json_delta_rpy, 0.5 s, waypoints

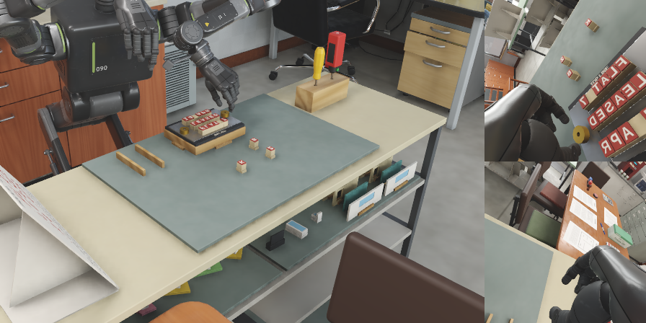R 609 -102 323, 0 0 -100, 100 0 0, 21, tips 15 22 124, 15 72 126, 6 43 74, -10 40 66, -22 39 60. L 473 194 86, -7 32 -95, -97 -22 0, 18, tips 15 -24 124, 15 -70 125, 6 -44 74, -10 -40 66, -21 -39 59. Base. Camera 1717 -582 793, -71 48 -52, 54 84 4

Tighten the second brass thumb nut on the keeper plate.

{"right": {"position": {"x": -0.3, "y": -0.8, "z": -0.2}, "grip": 0.23, "thumb": {"thumb_x": 0.1, "thumb_y": -0.4, "thumb_z": -0.1}, "index": {"index_x": -0.2, "index_y": 0.1, "index_z": 0.0}, "middle": {"middle_x": -0.4, "middle_y": 0.4, "middle_z": -0.7}, "little": {"little_x": 0.1, "little_y": 0.0, "little_z": 0.1}}, "left": {"position": {"x": 0.0, "y": 0.4, "z": -15.6}, "rotation": {"roll": 0.6, "pitch": 0.1, "yaw": 42.5}, "thumb": {"thumb_x": -0.2, "thumb_y": -0.1, "thumb_z": 0.0}, "index": {"index_x": -0.1, "index_y": 0.6, "index_z": 0.1}, "middle": {"middle_x": -0.1, "middle_y": -0.1, "middle_z": -0.3}, "ring": {"ring_x": 0.0, "ring_y": 0.0, "ring_z": -0.1}, "little": {"little_x": 0.3, "little_y": 0.3, "little_z": -0.4}}, "base": {"forward": -0.1, "left": 0.0, "turn_left": 0.0}}
